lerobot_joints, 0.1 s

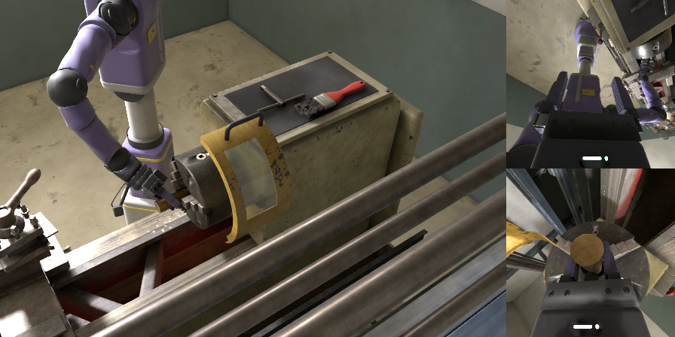R joints 44 92 -116 104 -62 -40 88, 232 -414 1114, 79 -14 -60, -48 47 -74, 32. L joints 149 -7 -135 44 -17 107 -143, 327 -11 1557, 0 0 -100, 0 -100 0, 68. Torso joints 670. Camera 586 -1278 2093, -13 72 -68, 98 18 1
{"right_j1.pos": 43.5, "right_j2.pos": 92.2, "right_j3.pos": -115.7, "right_j4.pos": 104.0, "right_j5.pos": -62.3, "right_j6.pos": -40.3, "right_j7.pos": 88.3, "right_grip.pos": 46, "left_j1.pos": 149.4, "left_j2.pos": -7.1, "left_j3.pos": -135.2, "left_j4.pos": 44.3, "left_j5.pos": -17.4, "left_j6.pos": 107.5, "left_j7.pos": -142.7, "left_grip.pos": 100, "t1.pos": 670.3}

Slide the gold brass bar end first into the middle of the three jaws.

{"right_j1.pos": 43.7, "right_j2.pos": 92.4, "right_j3.pos": -115.4, "right_j4.pos": 104.5, "right_j5.pos": -62.3, "right_j6.pos": -40.3, "right_j7.pos": 88.1, "right_grip.pos": 0, "left_j1.pos": 149.2, "left_j2.pos": -6.7, "left_j3.pos": -135.4, "left_j4.pos": 44.5, "left_j5.pos": -17.6, "left_j6.pos": 107.4, "left_j7.pos": -143.0, "left_grip.pos": 100, "t1.pos": 670.5}
